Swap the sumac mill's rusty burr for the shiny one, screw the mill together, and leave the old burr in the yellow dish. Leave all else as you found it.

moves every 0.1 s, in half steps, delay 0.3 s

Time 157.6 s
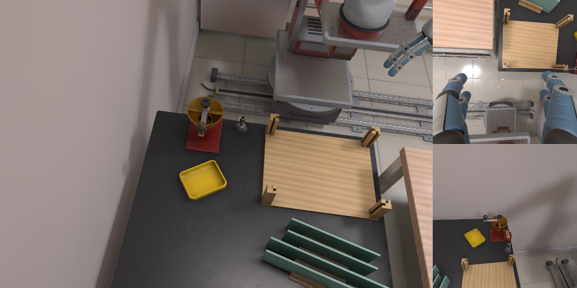C558 R630660403489597477401491507126t518426647i518574647m482574647r482426647e636553501

hold
B500497499
B500488496
B500475491
B500463487
B500453483
B501445481
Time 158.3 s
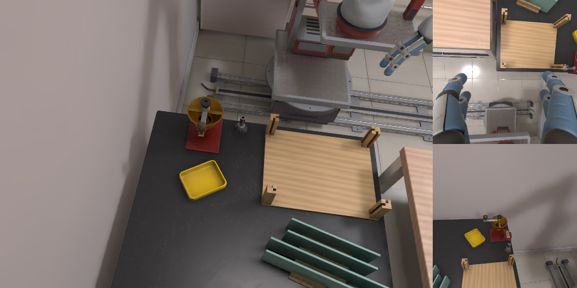C558 R626660404489597477401491508126t518426647i518574647m482574647r482426647e634553501

B502439478
B503436477
B504435477
B505437478
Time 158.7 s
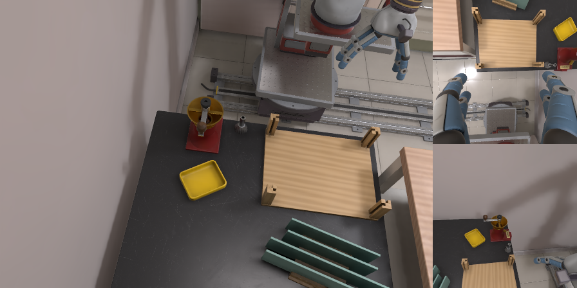C558 R595660407488597477401491513126t518426647i518574647m482574647r482426647e611553504

B506442479
B507448481
B506456484
B504466488
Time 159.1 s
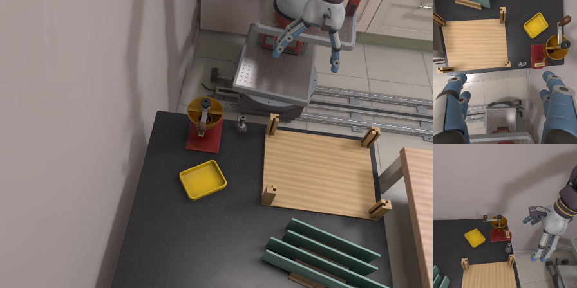C558 R555660413487597478402491520126t518426647i518574647m482574647r482426647e578553509

B503478492
B502491496
hold
hold
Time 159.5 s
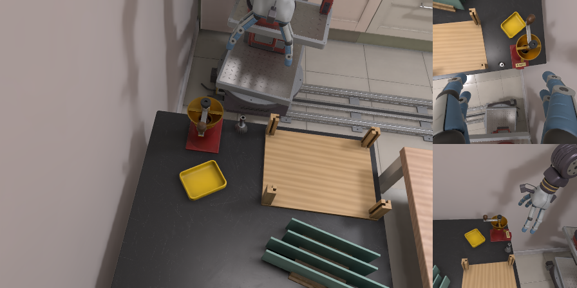C558 R530660417486597479403491524126t518426647i518574647m482574647r482426647e554553512

hold
hold
R495500495500508498500t500501500i500499500m500499500r500501500
R492502487501518496500t500504500i500496500m500496500r500504500
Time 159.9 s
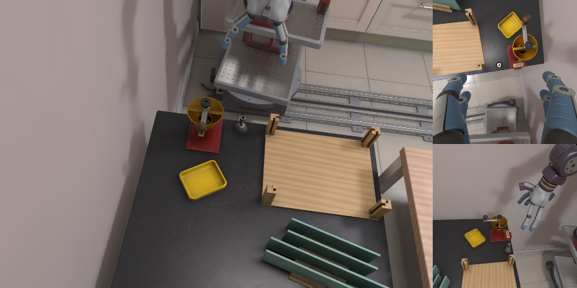C558 R528660417485597479404491525126t518426647i518574647m482574647r482426647e552553512

R487504478501530492500t500508500i500492500m500492500r500508500
R480506470501542490500t500510500i500490500m500490500r500510500
R473508463502552488500t500510500i500490500m500490500r500510500
R470510460502560486500t500508500i500490500m500490500r500510500
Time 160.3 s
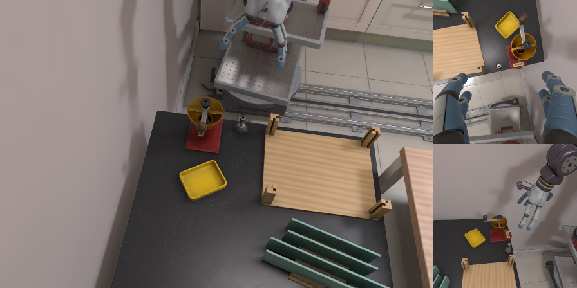C558 R527660415486597481406493533126t518429647i518571647m482571647r482429647e551553510

R470514458502564486500t500506500i500489500m500489500r500511500
R468516458504564487500t500505500i500489500m500489500r500511500
R468518458504564487500t500506500i500489500m500489500r500511500
R466518460504564487500t500507500i500489500m500489500r500511500
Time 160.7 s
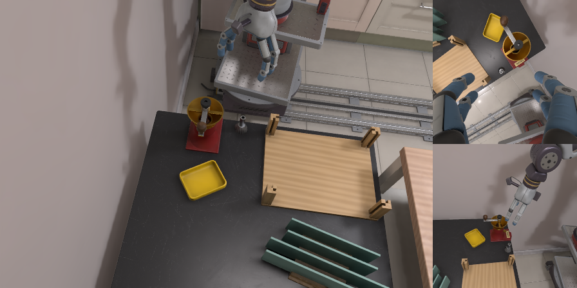C558 R521662408489599487427501568102t518441647i518558647m482558647r482442647e548555499

R467520462505564489500t500508500i500489500m500489500r500511500
R467522464505562491500t500508500i500489500m500489500r500511500
R470520470505554491500t500508500i500489500m500489500r500511500
R475518475505544491500t500508500i500489500m500489500r500511500
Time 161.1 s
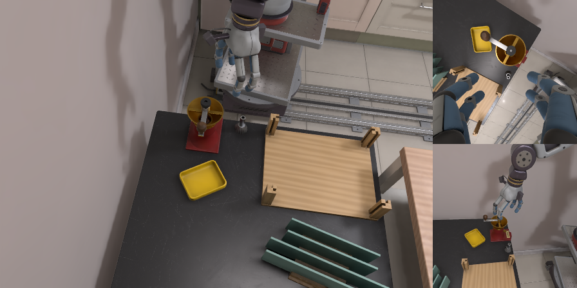C558 R514666399494600494467503594081t518448647i518545647m482545647r482455647e543559485

R482512482503532496500t500509500i500495500m500495500r500505500
R488508487502522498500t500509500i500495500m500495500r500505500
Rt500510500
R498502498t500504499i500492498m500492498r500508498
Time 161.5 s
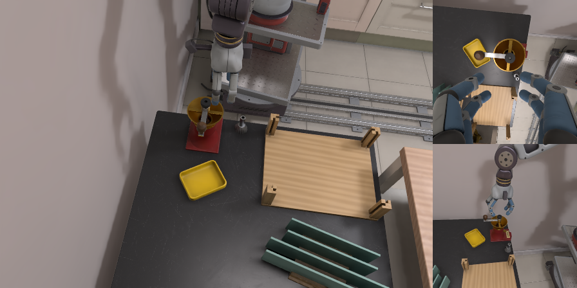C558 R508670393499600499505501600058t518458647i518533647m482533647r482467647e538564474

R500500500500500500500t500515496i500477493m500477493r500523493
Rt500502500i500501500m500501500r500499500
Rt500501501
R500502500
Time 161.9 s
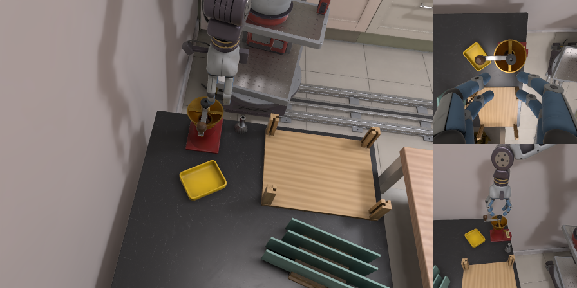C558 R507671392500600500511500599043t518468647i518527646m482527646r482473646e536566472

Re497492494
Ri500502500m500502500r500498500e497484490
R500500500e497480490
Re496480488
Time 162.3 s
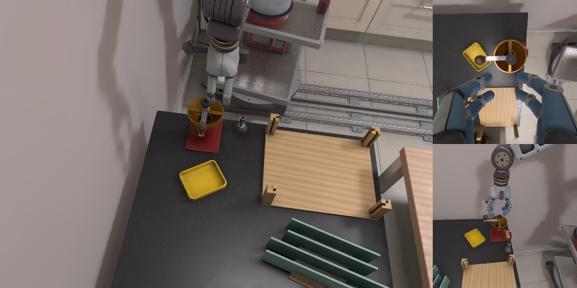C558 R507671392500600500512500599042t518471647i518529647m482529647r482471647e536566472

Re496480488
Re497480490
R500500500e497482490
Re497486494
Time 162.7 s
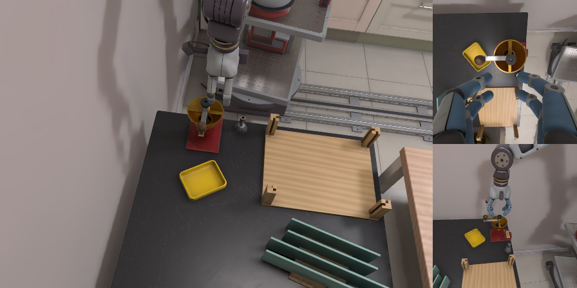C558 R507671392500600500512500599043t518471647i518530647m482530647r482470647e535562470

R500498500
hold
hold
hold
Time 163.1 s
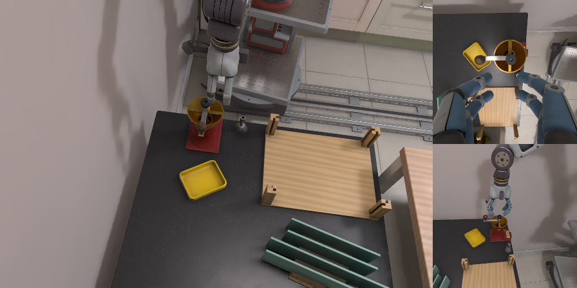C558 R507671392500600500511500599043t518471647i518530647m482530647r482470647e535558468

R500500500
hold
R500502500
R497512504500502500500
R493526509500504500500
R488542514500506500500
R484552516500508500500
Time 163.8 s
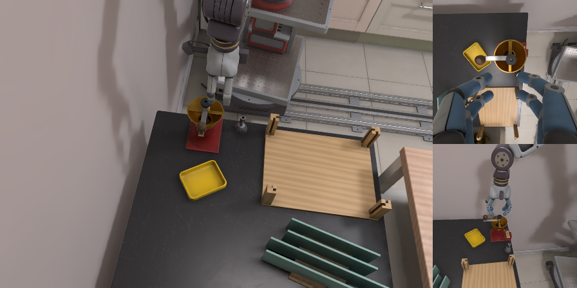C558 R507671392500600500511500599043t518471647i518530647m482530647r482470647e535558468

R486558516500508500500
R489554511500506500500
R495540507
R498526502
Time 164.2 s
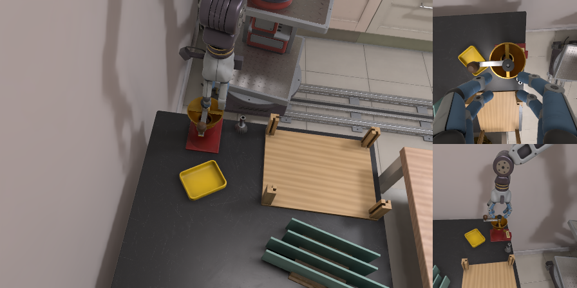C558 R504679395500600500516500599043t518471647i518530647m482530647r482470647e532560466

R500512500
hold
hold
Rt500503500i500498500m500498500r500502500
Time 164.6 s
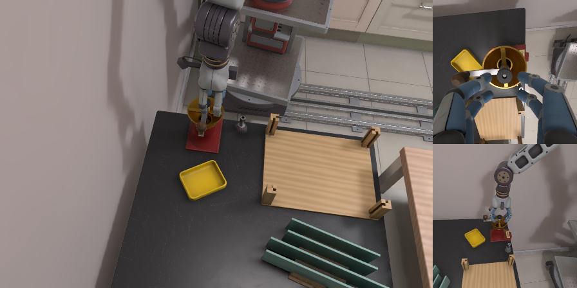C558 R503688397500600500518500598043t518471647i518530647m482530647r482470647e530563462

R500500502500498502500t500506500i500494500m500494500r500506500
Rt500509500i500491500m500491500r500509500
R500500500500498500500t500511500i500489500m500489500r500511500
R500500500500496500500t500511500i500488500m500488500r500512500
R500500502500496500500t500502500i500497500m500497500r500503500
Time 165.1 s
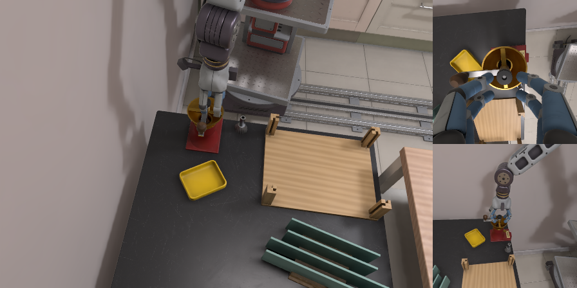C558 R503689397499600500517500598036t518475647i518527647m482527647r482473647e530563462

R500500502500492500500t500513494i500483492m500485493r500515493
R499502504500480500500t500525486i500466481m500471483r500529483
R499500510500442500500t500533480i500457472m500462474r500538474
R498498514500404500500m500473482r500527482
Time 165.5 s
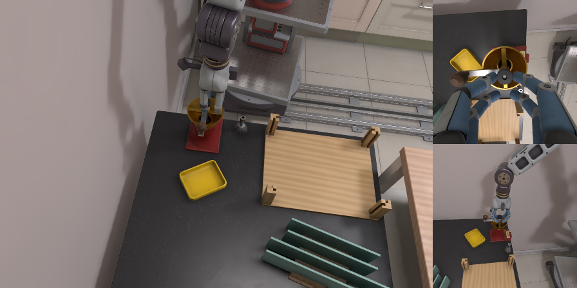C558 R503689397499600500515500599025t518480648i518520648m482516647r482484647e530563462

R494498517500386500500t500534481i500457473m500472482r500528482
R490498517500380500500t500533482i500456473
R486498514500380500500
R483498510500380500500
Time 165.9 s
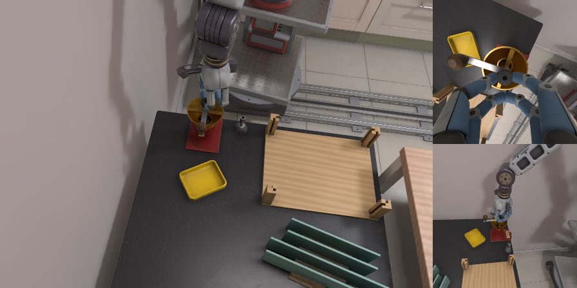C558 R503689399500600500464500593020t518483646i518519646m482505640r482495640e530562463

R481498507498380500500
R480498503498380500500
R482498498500380500500
R481498492500380500500
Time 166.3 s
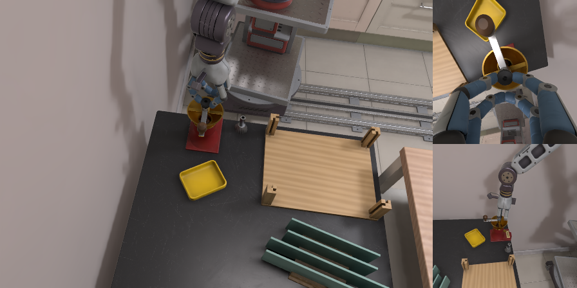C558 R500689402500600500405500531020t518483646i518519646m482505641r482495641e529561465

R483498490500380500500
R486498486498380500500
R490498483498380500500
R493498481500382500500
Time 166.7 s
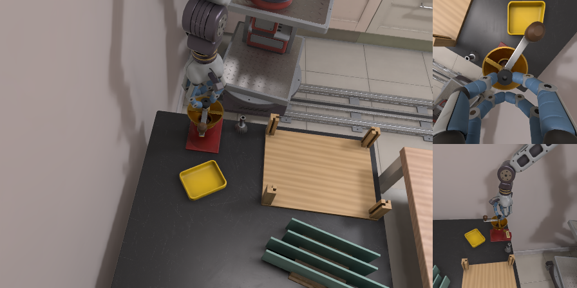C558 R496689402500600500416500445020t518483646i518519646m482505641r482495641e527562465

R497498480500382500500
R501498480500380500500
R506496481498380500500
R510498483498380500500
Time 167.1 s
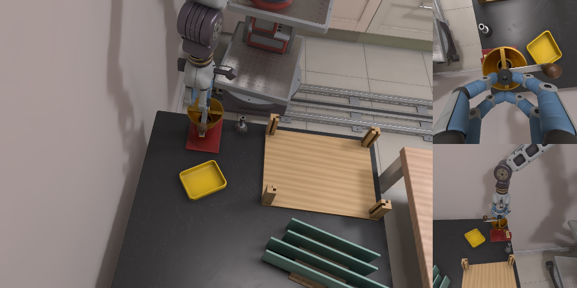C558 R494689398500600501490501401020t518483646i518518646m482505641r482495641e526564463

R514498486500380500500
R517498490500380500500
R519498493500380500500
R520498497500380500500
